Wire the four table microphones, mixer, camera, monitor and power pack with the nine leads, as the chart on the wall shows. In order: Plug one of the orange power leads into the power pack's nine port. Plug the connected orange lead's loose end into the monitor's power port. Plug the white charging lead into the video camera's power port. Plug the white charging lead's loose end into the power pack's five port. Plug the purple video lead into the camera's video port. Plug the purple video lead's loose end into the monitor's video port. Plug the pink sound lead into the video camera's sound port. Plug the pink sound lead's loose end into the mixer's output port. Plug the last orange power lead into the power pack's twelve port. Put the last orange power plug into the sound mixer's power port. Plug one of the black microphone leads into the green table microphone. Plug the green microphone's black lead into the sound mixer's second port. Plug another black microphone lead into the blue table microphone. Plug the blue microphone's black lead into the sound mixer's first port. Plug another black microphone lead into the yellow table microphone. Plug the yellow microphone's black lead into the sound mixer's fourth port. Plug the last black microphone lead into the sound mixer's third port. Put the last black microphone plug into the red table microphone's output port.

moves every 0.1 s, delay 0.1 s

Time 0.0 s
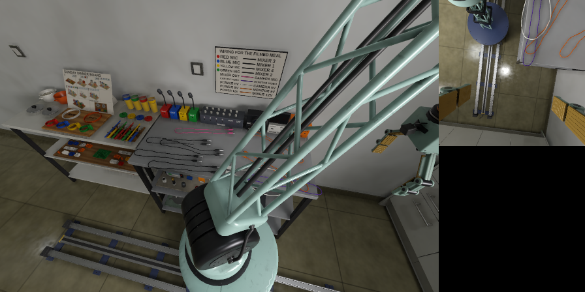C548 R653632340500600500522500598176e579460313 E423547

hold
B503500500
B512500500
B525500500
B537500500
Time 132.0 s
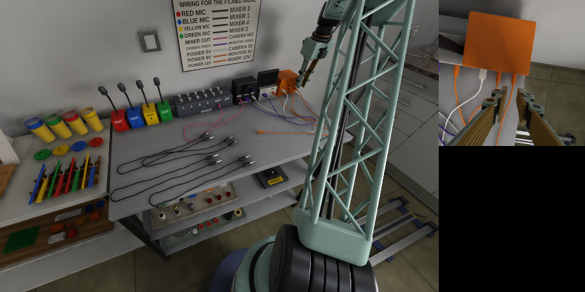C548 R622625491498600507592499538024e587501383 E478547

R476497454499485500500
R468497456498484500500
R462499460498484500500
R460499461498484501500
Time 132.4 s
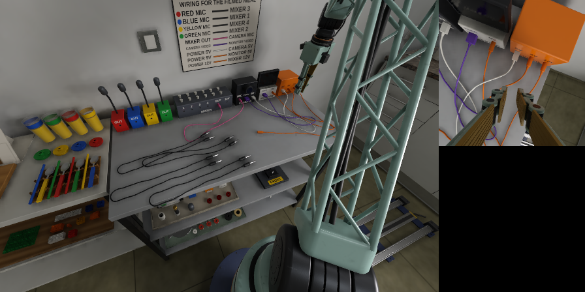C548 R611624471497600507581498559024e582484369 E478547

R460499461497484501500
R460500462497484501500
R460501462497484501500
R460500462498483501500
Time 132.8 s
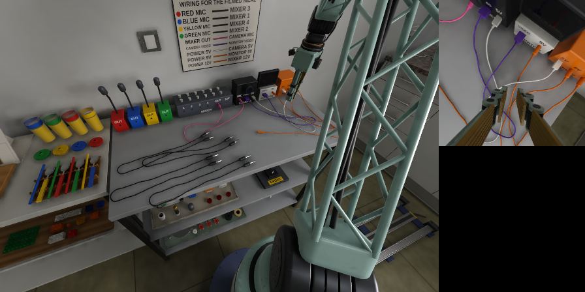C548 R594624454497600506565498576024e572472358 E478547

R460500463498484501500
R460499462498484501500
R460500462497484501500
R460500462497484502500
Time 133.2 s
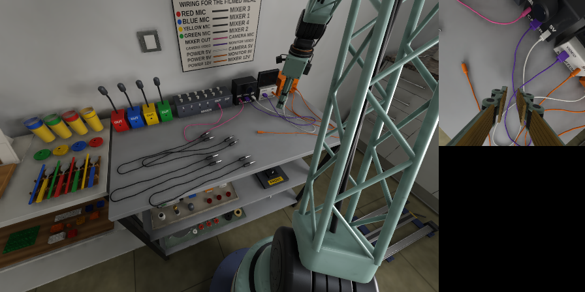C548 R577624437496600505544497590024e563463348 E478547

R460501462498484502500
R461500462498484501500
R463500465498485501500
R466500468498486502500
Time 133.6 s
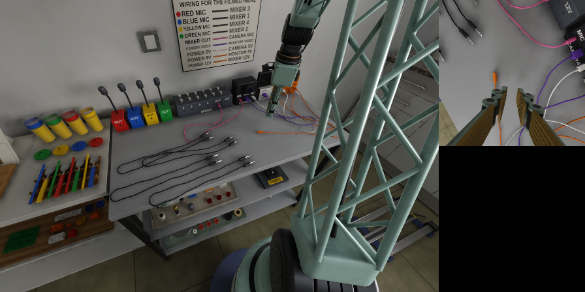C548 R560624420496600503521498598024e555456338 E478547

R473500475498489502500
R481500482498492502500
R490501491
R497500498498499501500
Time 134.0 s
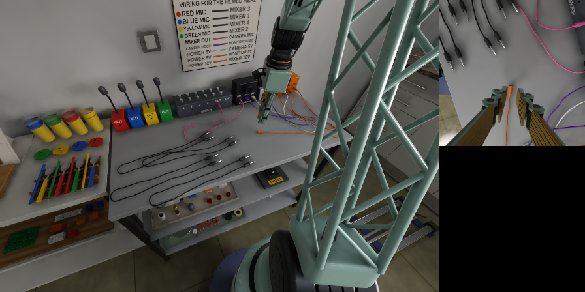C548 R550625410495600502506498600024e549452331 E478547

hold
hold
R501507500
R503515501
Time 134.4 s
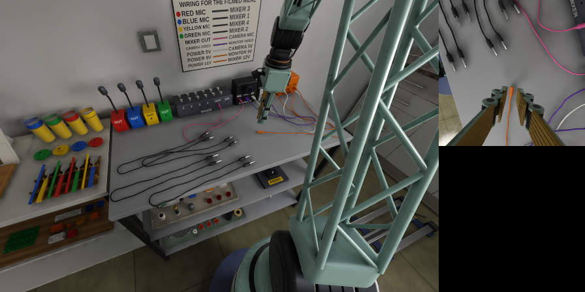C548 R549625410494600501506500600024e549452331 E478547

R506522501
R507525500500499500500
R506525500
R505524500
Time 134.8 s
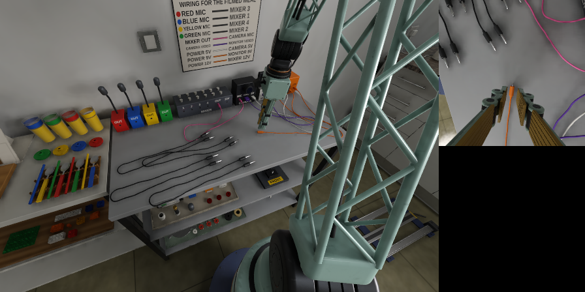C548 R552635410494600500505500600024e550456338 E478547

R503519500
R501516500
R500511500
R500508500
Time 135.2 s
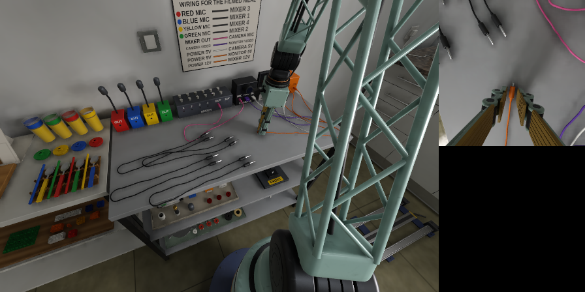C548 R553643410494600500505500600024e552460345 E478547

hold
R500502499
hold
R500502500500500501490
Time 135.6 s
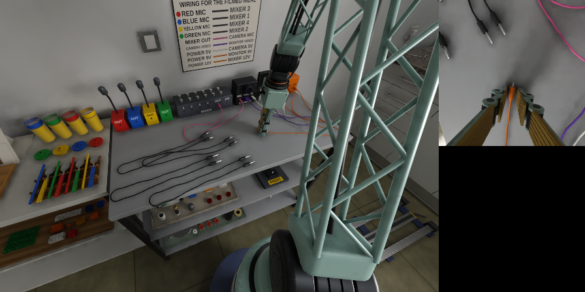C548 R553644411494600500505500600024e552461346 E478547

R500502500500500501490
R500502500500500500490
R500502500500500500490
R500501500500500500486
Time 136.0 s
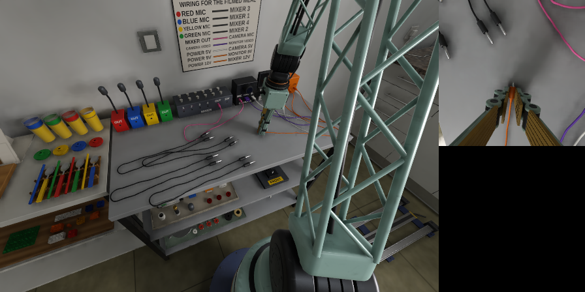C548 R553644410494600500505500600013e552461346 E478547

hold
hold
hold
hold
hold
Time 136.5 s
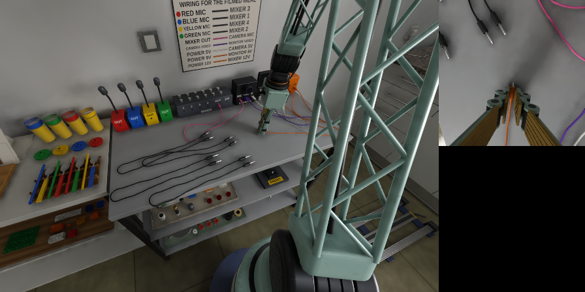C548 R553644411494600500505500600011e552461346 E478547

R500492500
R499483500500501500500
R498474501500505500500
R496471505500511500500
